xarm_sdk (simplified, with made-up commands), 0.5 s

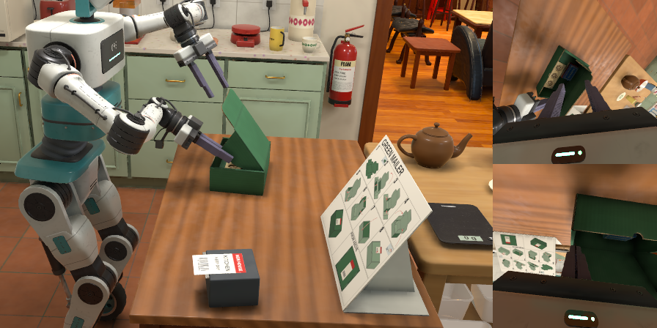R 518 -87 913, 86 -1 -50, 1 100 1, 2. L 450 96 1067, 52 0 -85, 64 66 39, 51. Base. Camera 722 -1664 1614, -9 91 -41, 99 12 5
right.set_servo_cartesian([517.8, -86.6, 913.4, 178.9, 59.7, 178.3])
right.set_gripper_position(14)
left.set_servo_cartesian([449.5, 96.4, 1066.8, 155.5, 20.5, 127.1])
left.set_gripper_position(340)
base.move(0.0, 0.0, 0.0)

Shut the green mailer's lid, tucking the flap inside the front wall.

right.set_servo_cartesian([518.0, -86.6, 912.8, 179.1, 59.6, 178.4])
right.set_gripper_position(0)
left.set_servo_cartesian([522.3, 18.8, 1082.2, 153.4, 1.6, 93.3])
base.move(-0.1, 0.1, 0.0)
